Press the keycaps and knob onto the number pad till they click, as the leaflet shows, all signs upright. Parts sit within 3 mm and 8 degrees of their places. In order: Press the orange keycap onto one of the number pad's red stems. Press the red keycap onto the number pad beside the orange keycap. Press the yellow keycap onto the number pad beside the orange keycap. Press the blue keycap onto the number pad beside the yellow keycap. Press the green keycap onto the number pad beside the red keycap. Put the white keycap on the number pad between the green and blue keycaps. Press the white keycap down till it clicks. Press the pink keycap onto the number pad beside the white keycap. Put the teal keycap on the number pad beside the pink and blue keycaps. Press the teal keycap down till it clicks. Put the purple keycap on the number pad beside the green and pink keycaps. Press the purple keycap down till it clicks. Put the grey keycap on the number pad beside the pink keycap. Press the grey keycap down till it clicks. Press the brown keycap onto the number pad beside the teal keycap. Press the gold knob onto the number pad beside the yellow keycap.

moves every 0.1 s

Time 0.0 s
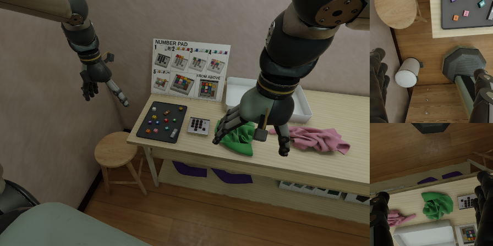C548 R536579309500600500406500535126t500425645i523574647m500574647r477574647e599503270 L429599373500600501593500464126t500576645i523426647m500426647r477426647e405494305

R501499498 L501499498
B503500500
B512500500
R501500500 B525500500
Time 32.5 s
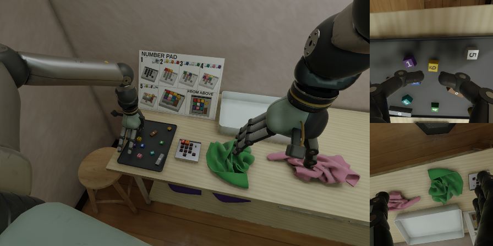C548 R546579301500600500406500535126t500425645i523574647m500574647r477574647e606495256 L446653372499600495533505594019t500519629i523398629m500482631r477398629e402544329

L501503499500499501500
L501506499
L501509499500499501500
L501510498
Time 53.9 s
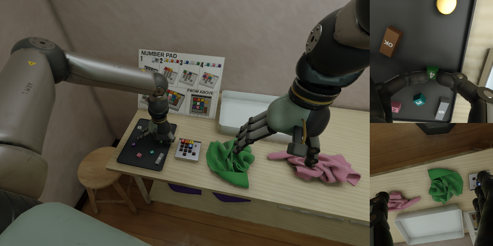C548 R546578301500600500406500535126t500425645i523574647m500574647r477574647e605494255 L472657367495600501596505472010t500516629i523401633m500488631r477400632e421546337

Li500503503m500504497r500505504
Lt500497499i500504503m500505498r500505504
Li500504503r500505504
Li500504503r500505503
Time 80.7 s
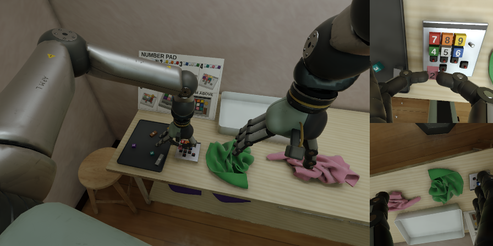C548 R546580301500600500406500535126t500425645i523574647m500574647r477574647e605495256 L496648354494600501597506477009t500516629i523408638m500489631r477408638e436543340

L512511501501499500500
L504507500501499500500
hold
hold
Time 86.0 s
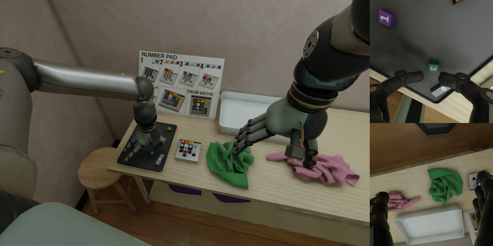C548 R546580302500600500406500535126t500425645i523574647m500574647r477574647e606495256 L463655353495600498594505533019t500519629i523397629m500482631r477397629e406548331

L501509498
L501509499500501500500
L500507499
L500504498
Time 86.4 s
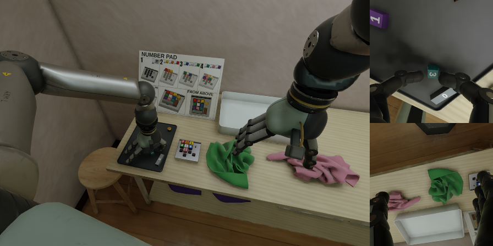C548 R546580302500600500406500535126t500425645i523574647m500574647r477574647e605495256 L463659352495600498595506531019t500519629i523397629m500482631r477397629e407550332

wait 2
Lt500499500m500502500
Lt500495500m500505500
Lm500505500
Lm500505500
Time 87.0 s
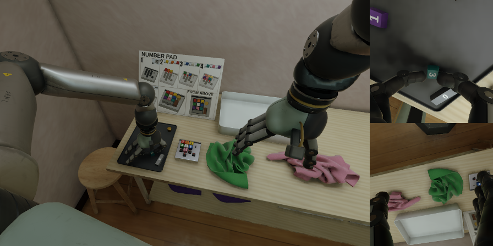C548 R546580302500600500406500535126t500425645i523574647m500574647r477574647e605495256 L463659352495600498595505531012t500516629i523397629m500486631r477397629e407551332

Lt500497500m500505500
Lt500502500m500501499
Lt500500499i500502502m500503498r500501501
Lt500498498i500506505m500505496r500504504
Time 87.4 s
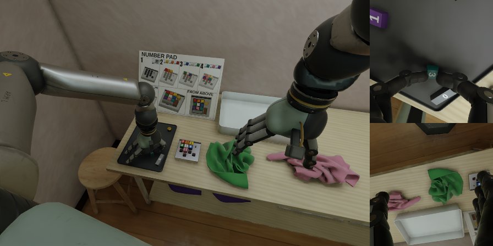C548 R546580302500600500406500535126t500425645i523574647m500574647r477574647e605495256 L463659352495600498595505531010t500516629i523398630m500488630r477398630e407551332

Lm500504498r500507506
Li500506505m500505498r500507506
Lt500497499i500506505r500506505
Li500506505r500505504
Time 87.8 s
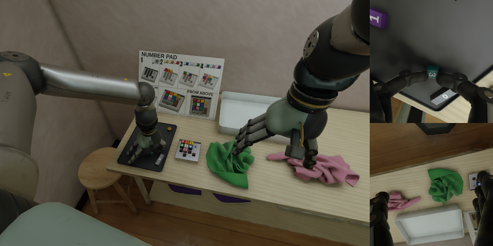C548 R546580302500600500406500535126t500425645i523574647m500574647r477574647e605495256 L463659352495600498595505531009t500515629i523405636m500488631r477406636e407551332

Li500506504
L501497499i500502502
L505486499500497500500
L512474499500491500500t500496498i500502501
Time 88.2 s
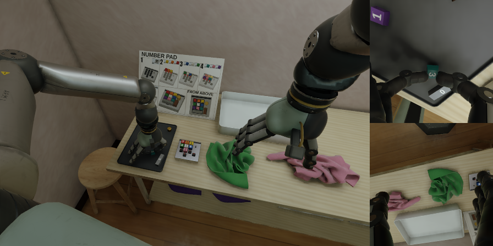C548 R546580301500600500406500535126t500425645i523574647m500574647r477574647e606495256 L465655352495600498594505535009t500516629i523409638m500488631r477408638e407550332

L527471499501480500500e519486508
L543474500501470499500e534483513
L557483500501461499500i500503502r500501500e545488516
L565491500502454499500
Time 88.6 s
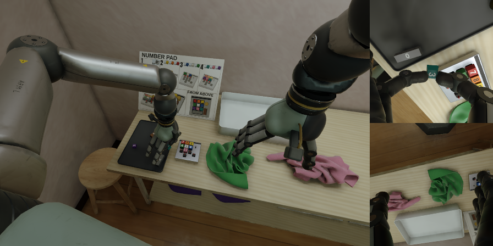C548 R546581302500600500406500535126t500425645i523574647m500574647r477574647e606496256 L485647353498600498565503576009t500515629i523413641m500488631r477410639e420545337

L559500499502457500500e551504512
L549507499501464499500r500504503e545502508
L532510499501476499500r500506504
L516512498501487499500r500505503
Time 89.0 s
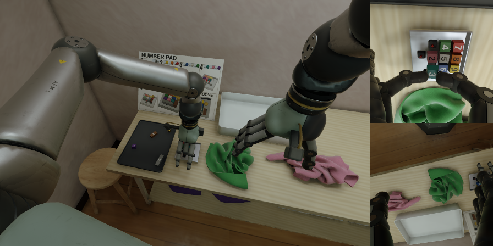C548 R546581301500600500406500535126t500425645i523574647m500574647r477574647e605496256 L503650353499600499524502597009t500515629i523414642m500488631r477414641e438546340

L505509498r500501500
L501502500r500500499
L500500499500500500500r500501500
Lr500503502
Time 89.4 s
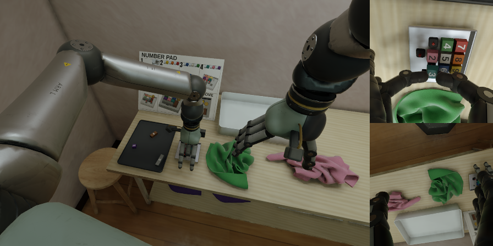C548 R546581301500600500406500535126t500425645i523574647m500574647r477574647e605496256 L505652353500600499522501598009t500515629i523414642m500488631r477415642e440548340

hold
L499500499500501500500
L498502499500502500500
L499503498
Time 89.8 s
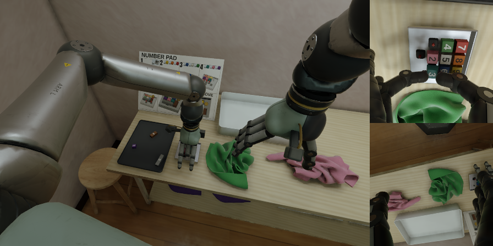C548 R546581301500600500406500535126t500425645i523574647m500574647r477574647e605496256 L504653353500600499523501597009t500515629i523414642m500488631r477417643e440549340

L500503498
L500503499
L500503499
L500502499
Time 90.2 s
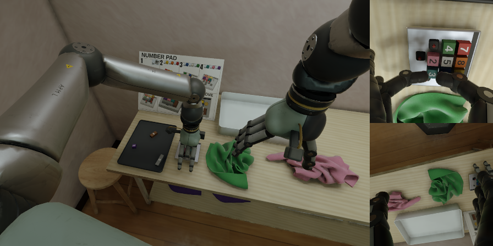C548 R546581301500600500406500535126t500425645i523574647m500574647r477574647e605496256 L504654353499600499523501597009t500515629i523414642m500488631r477417643e440550340

L500501499
hold
hold
Lt500498499m500503499
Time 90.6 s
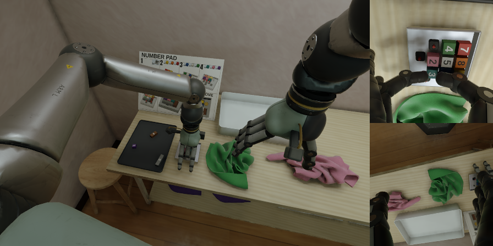C548 R546581301500600500406500535126t500425645i523574647m500574647r477574647e605496256 L504655353500600499523501597009t500515629i523414642m500488631r477417643e440550340

L500500499t500500501m500501500
Lt500501500m500499500
hold
Lt500502500m500498500
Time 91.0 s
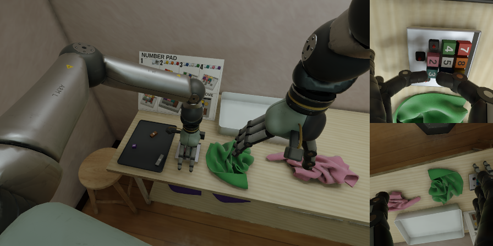C548 R546581301500600500406500535126t500425645i523574647m500574647r477574647e605496256 L504655353500600499523501597011t500516628i523414642m500487631r477417643e440550340

Lt500503500m500498500
Lt500504501m500497500
Lt500505501
hold
Lt500504501
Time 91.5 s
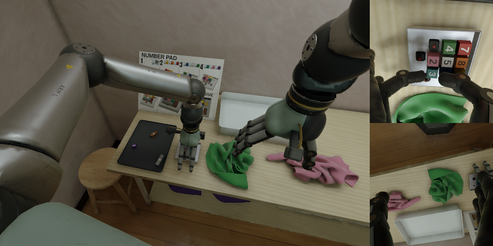C548 R546581301500600500406500535126t500425645i523574647m500574647r477574647e605496256 L504655353500600499523501597017t500519628i523414642m500484631r477417643e440550340

L499499499
L499496499
L500495500
Lt500499501i500494496m500499500r500493496
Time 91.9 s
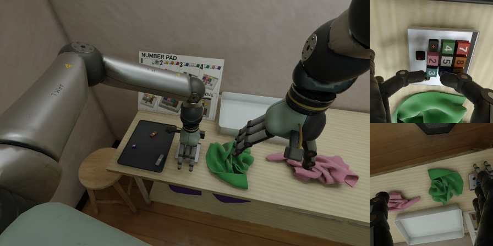C548 R546581301500600500406500535126t500425645i523574647m500574647r477574647e605496256 L504654353500600499523501597019t500521629i523414642m500484631r477417643e440549340

Lt500497500i500490493r500488492
Li500489492r500485490
Li500490492r500488492
L499499497i500492494m500500499r500492493
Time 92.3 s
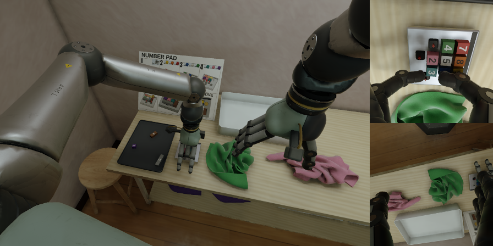C548 R546581301500600500406500535126t500425645i523574647m500574647r477574647e605496256 L504654353500600499523501597017t500519629i523402633m500483631r477401632e440549340

L498499495r500496496
L498499494499500500500r500496496
L498499494498500501500i500499499r500498498
L498499494
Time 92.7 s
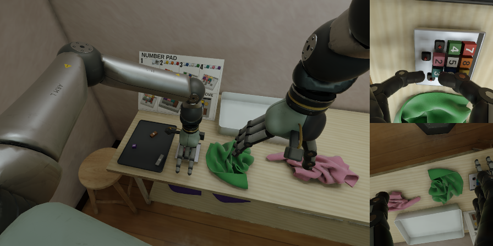C548 R546581301500600500406500535126t500425645i523574647m500574647r477574647e605496256 L504654350499600497523503597017t500518629i523398630m500484630r477402634e440549340

L498500494499500500500
L498500494498500500500r500495495
L499500496
L500502498r500494495
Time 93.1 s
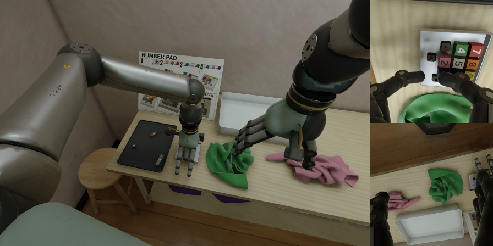C548 R546581301500600500406500535126t500425645i523574647m500574647r477574647e605496256 L503654349499600495523505597017t500518629i523398629m500484630r477402634e439550340

L500504499
L499505499
L499505498
hold
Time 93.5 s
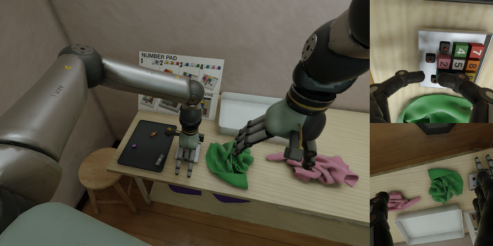C548 R546581302500600500406500535126t500425645i523574647m500574647r477574647e605496256 L503655349499600496523504597016t500517627i523398629m500484630r477398629e439550340

L500499499500500500500t500501502
L499499498
Lt500501502
Lt500501502
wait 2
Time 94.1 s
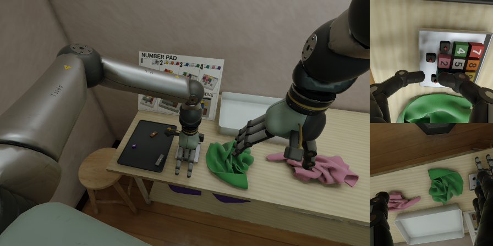C548 R546581301500600500406500535126t500425645i523574647m500574647r477574647e605496256 L503654349499600496523504597017t500518629i523398629m500484630r477397629e439550340

L496495499t500502502m500499500
L492489500499499500500
L482486503499497500500t500501500
L469486506500496500500t500500499
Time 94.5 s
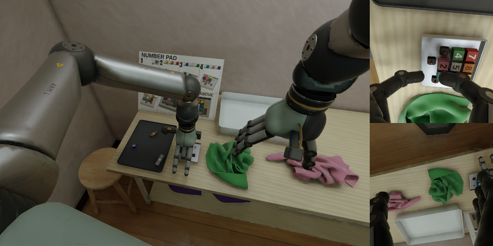C548 R546581301500600500406500535126t500425645i523574647m500574647r477574647e605496256 L499651350499600495521505598019t500519630i523398629m500483630r477397629e434548340

L454488509500494500500
L442491512500493500500
L432495514500492500500e447495482
L429498515500491500500
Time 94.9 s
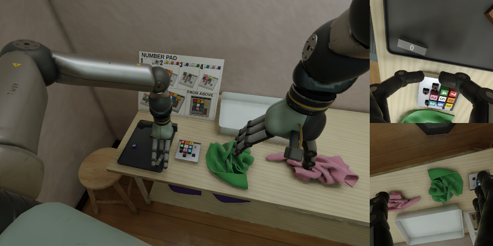C548 R546581301500600500406500535126t500425645i523574647m500574647r477574647e606496256 L475647355500600495511505599019t500519629i523398629m500483630r477397629e413546334

L433502514500491500500
L438506512500492501500
L451509510500494501500
L464511507500495501500
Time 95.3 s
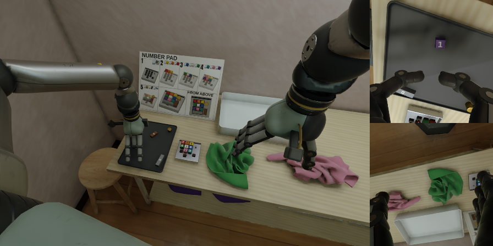C548 R547581302500600500406500535126t500425645i523574647m500574647r477574647e606496256 L448650361501600495499505600019t500519629i523398629m500483630r477397629e395548324

L478512504
L490511501501499500500
L497506500501499500500
hold
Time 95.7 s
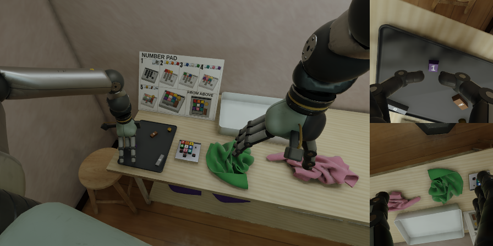C548 R547581302500600500406500535126t500425645i523574647m500574647r477574647e606496256 L441655362501600495496505600019t500519629i523398629m500483630r477397629e392550322

hold
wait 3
L501498499
hold
hold
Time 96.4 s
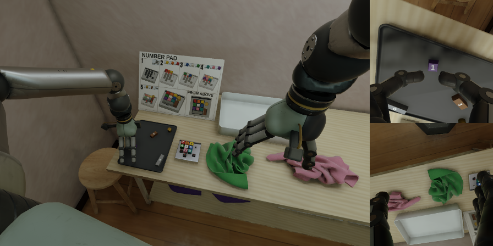C548 R546581302500600500406500535126t500425645i523574647m500574647r477574647e606496256 L442655363500600495496505600019t500519629i523398629m500483630r477397629e392550322

L501499498
hold
Re499504499 L501500499e502505501
L501503499500502500500
L501506499499505500500
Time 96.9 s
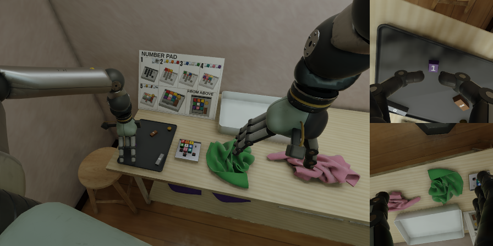C548 R546579302500600500406500535126t500425645i523574647m500574647r477574647e606495256 L442654363500600495498505600019t500519629i523398629m500483630r477397629e392550322

L501508499499505500500
L500510498
L500508499
L501504499
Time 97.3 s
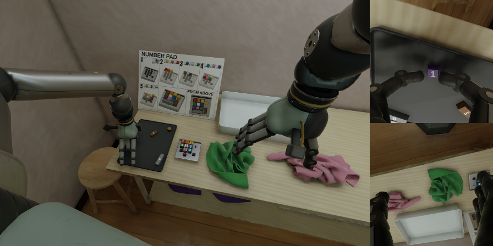C548 R546579302500600500406500535126t500425645i523574647m500574647r477574647e606495256 L442659362500600494501506600019t500519629i523398629m500483630r477397629e394551324

hold
L500500499
Lt500498499m500502500
Lt500495499m500505500
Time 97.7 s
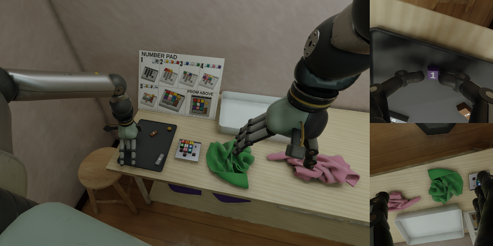C548 R546579302500600500406500535126t500425645i523574647m500574647r477574647e606495256 L442659362500600494501506600017t500518629i523398629m500484630r477397629e394552324

Lt500495500
Lt500496500m500505500
Lt500497500m500505500
Lt500501499m500502499
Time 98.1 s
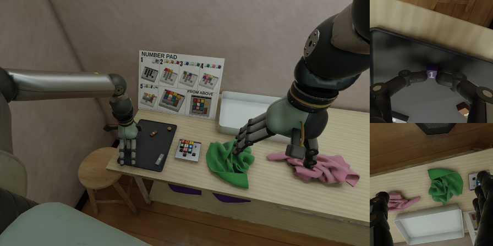C548 R546579302500600500406500535126t500425645i523574647m500574647r477574647e606495256 L442659363500600494501506600010t500515630i523398629m500487631r477397629e394551324

L501499498500501500500t500499498i500504503m500505497r500502502
Lt500498498i500506505r500506505
L500499499t500496498i500506505m500505497r500508506
Li500506505m500505498r500507505
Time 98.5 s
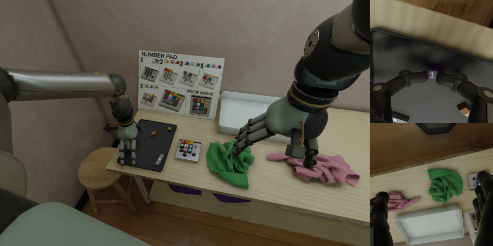C548 R546579302500600500406500535126t500425645i523574647m500574647r477574647e606495256 L442659362500600494502506600010t500516629i523403634m500488630r477404635e394551324

Li500506505r500506505
Li500507505r500507504
Lr500507504
L501498499i500502501r500501501
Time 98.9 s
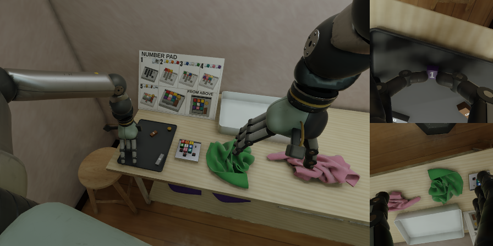C548 R546579302500600500406500535126t500425645i523574647m500574647r477574647e606495256 L442659362500600494502506600010t500515629i523411640m500488631r477414642e394551324

L502491499501501500500i500502501
L505482498501504500500i500503502
L512479497500511500500
L520479496500518501500
